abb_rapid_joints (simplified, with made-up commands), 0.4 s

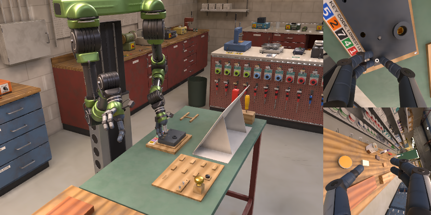R joints 15 -1 142 0 -108 41, 500 -395 1260, 69 -62 -38, 0 -52 85, 60, tips 0 -39 145, 12 38 146, -12 38 146. L joints -49 -48 126 -30 -48 -132, 199 147 929, 0 0 -100, 97 -26 0, 11, tips 0 13 146, 12 -17 146, -12 -13 147. Torso joints 796. Base. Camera 1337 -963 1760, -66 65 -38, 71 71 -3
T_ROB_R: MoveAbsJ [15.4,-1.2,142.2,0.4,-107.7,40.9], v10, fine, tool0;
T_ROB_R: g_MoveTo 60.2;
T_ROB_R: Set_thumb [0.0,-39.5,145.3];
T_ROB_R: Set_index [11.5,37.7,146.2];
T_ROB_R: Set_middle [-11.5,38.0,146.3];
T_ROB_L: MoveAbsJ [-49.0,-47.9,126.3,-29.5,-47.5,-131.7], v10, fine, tool0;
T_ROB_L: g_MoveTo 11.2;
T_ROB_L: Set_thumb [0.0,13.5,145.5];
T_ROB_L: Set_index [11.5,-16.8,146.4];
T_ROB_L: Set_middle [-11.5,-12.9,146.9];
Set_torso [795.6];
Set_base [0.0,0.0,0.0];

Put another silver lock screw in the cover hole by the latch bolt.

T_ROB_R: g_MoveTo 60.5;
T_ROB_R: Set_thumb [0.0,-40.0,145.3];
T_ROB_R: Set_index [11.5,37.9,146.1];
T_ROB_R: Set_middle [-11.5,38.8,146.8];
T_ROB_L: MoveAbsJ [-48.6,-48.1,127.2,-29.0,-47.9,-132.6], v10, fine, tool0;
T_ROB_L: g_MoveTo 14.6;
T_ROB_L: Set_thumb [0.0,15.6,145.6];
T_ROB_L: Set_index [11.5,-17.3,147.1];
T_ROB_L: Set_middle [-11.5,-15.4,146.9];
